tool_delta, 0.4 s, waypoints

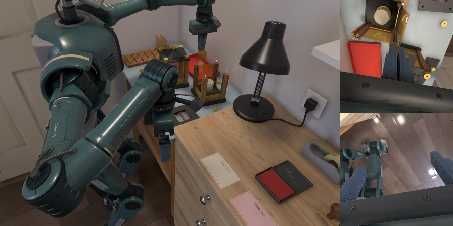R -21 521 473, 0 100 -1, 13 -1 -99, 110. L 138 541 1039, 0 100 0, -96 0 -30, 2. Base. Camera 1597, 0 67 75, 100 0 0

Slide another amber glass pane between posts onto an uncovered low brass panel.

R500500500 L500500509500500500498 B500500500
